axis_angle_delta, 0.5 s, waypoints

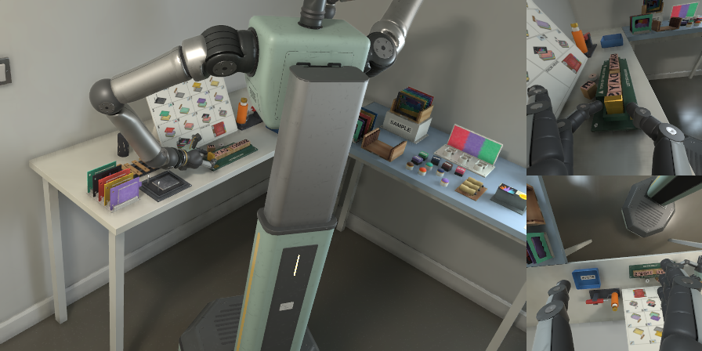R 409 -219 365, 0 0 -100, -50 86 0, 126, tips 0 -75 145, 23 74 147, 0 74 147, -23 74 147. L 386 143 41, 52 -78 -34, -86 -48 -19, 34, tips 0 27 145, 23 -97 134, 0 -25 146, -23 -102 130. Base. Camera -1231 642 1074, 77 -35 -54, -32 -94 15

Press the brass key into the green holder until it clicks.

right index: 0.0 0.0 0.0
left position: -1.2 -1.2 2.2; gripper: 3.4; thumb: 0.0 0.1 0.0; index: 0.0 -0.5 -0.5; middle: 0.0 0.0 0.0; ring: 0.0 -0.2 -0.1
base: 0.0 0.0 0.0
